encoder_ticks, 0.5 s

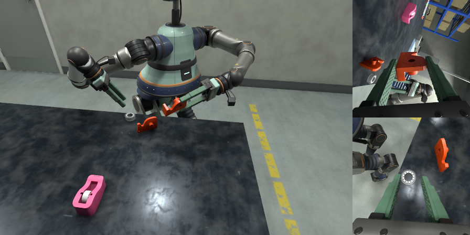R joints -47 52 87 125 -62 112 -48, 203 -400 96, 25 48 -84, 88 -48 -1, 40. L joints 91 -5 -93 61 -16 36 -141, 440 -281 158, -17 -96 -23, 38 -28 88, 56. Torso joints 190. Camera 890 -677 554, -62 50 -61, 62 78 2
1513,2639,3039,3473,1345,3323,1506,40,3084,1996,984,2741,1861,2454,444,56,190

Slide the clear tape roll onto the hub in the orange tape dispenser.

1472,2618,3081,3484,1350,3325,1497,40,3084,1996,985,2741,1862,2454,446,46,190
